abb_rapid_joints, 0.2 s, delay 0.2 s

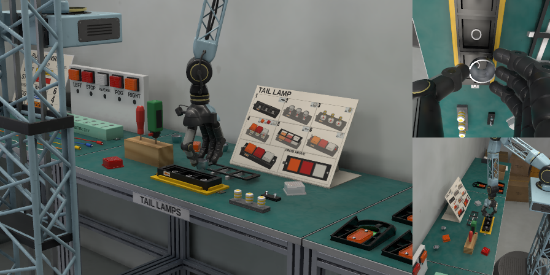R joints 27 66 7 127 23 -15 -45, 462 -140 95, 3 0 -100, 100 -1 3, 40, tips 0 -30 175, 30 26 177, 0 33 179, -30 26 177. Torso joints 773. Camera -1049 -1587 669, 71 67 -24, 69 -73 0
MoveAbsJ [26.6,65.7,6.7,126.6,22.7,-14.6,-45.4], vmax, fine, tool0;
g_MoveTo 39.7;
Set_thumb [0.0,-30.5,175.3];
Set_index [30.3,26.1,177.3];
Set_middle [0.0,32.6,178.6];
Set_ring [-30.3,26.1,177.3];
Set_torso [772.8];

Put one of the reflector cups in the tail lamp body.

MoveAbsJ [28.1,67.1,7.0,126.3,22.3,-15.7,-44.9], vmax, fine, tool0;
g_MoveTo 24.8;
Set_thumb [0.0,-26.1,174.7];
Set_index [30.3,26.8,177.4];
Set_middle [0.0,24.8,176.8];
Set_ring [-30.3,26.8,177.4];
